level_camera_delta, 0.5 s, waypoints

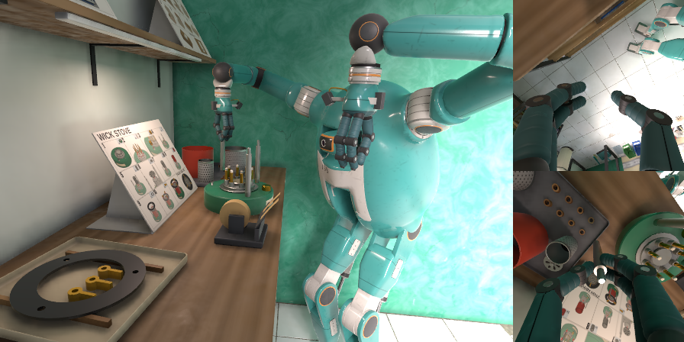R -121 178 1234, 1 100 1, 62 0 -78, 7, tips 0 -13 144, 12 10 146, -12 11 146. L 203 129 644, -1 100 -1, 67 1 74, 35, tips 0 27 145, 12 -25 146, -12 -25 147. Base. Camera 386, 1 24 97, 100 -4 0

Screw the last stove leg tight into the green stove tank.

R488486398499439499493t500514493i500489495m500487494 L500500500500500500501t500500500i500501500m500500500
